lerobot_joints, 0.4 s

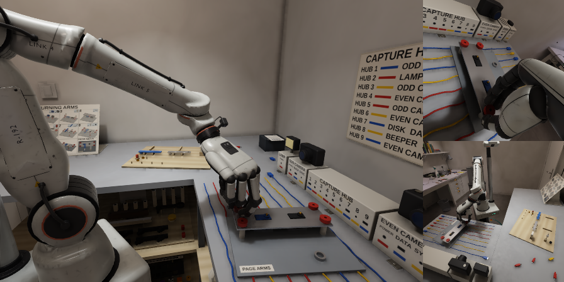R joints 16 -17 134 -64 69 78, 390 -229 63, 2 -3 -100, 0 -100 3, 19, tips 21 43 177, 34 83 179, 9 85 178, -15 57 94, -30 55 84. Torso joints 333. Base. Camera -17 -500 380, 71 65 -27, 67 -74 0
{"j1.pos": 16.0, "j2.pos": -16.9, "j3.pos": 134.3, "j4.pos": -63.5, "j5.pos": 68.7, "j6.pos": 78.3, "grip.pos": 14, "thumb_x.pos": 21.2, "thumb_y.pos": 43.3, "thumb_z.pos": 177.3, "index_x.pos": 34.0, "index_y.pos": 82.6, "index_z.pos": 179.0, "middle_x.pos": 8.7, "middle_y.pos": 85.1, "middle_z.pos": 178.0, "ring_x.pos": -14.6, "ring_y.pos": 56.9, "ring_z.pos": 93.6, "little_x.pos": -30.3, "little_y.pos": 55.4, "little_z.pos": 84.2, "t1.pos": 332.9, "forward.pos": 0.0, "left.pos": 0.0, "turn_left.pos": 0.0}

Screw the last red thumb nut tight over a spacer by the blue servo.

{"j1.pos": 16.2, "j2.pos": -16.6, "j3.pos": 134.4, "j4.pos": -63.1, "j5.pos": 68.5, "j6.pos": 78.2, "grip.pos": 0, "thumb_x.pos": 24.5, "thumb_y.pos": 77.4, "thumb_z.pos": 165.0, "index_x.pos": 31.0, "index_y.pos": 66.9, "index_z.pos": 172.5, "middle_x.pos": 8.0, "middle_y.pos": 69.8, "middle_z.pos": 171.2, "ring_x.pos": -14.6, "ring_y.pos": 57.1, "ring_z.pos": 89.2, "little_x.pos": -29.3, "little_y.pos": 56.4, "little_z.pos": 80.2, "t1.pos": 332.8, "forward.pos": -0.1, "left.pos": 0.1, "turn_left.pos": 0.0}
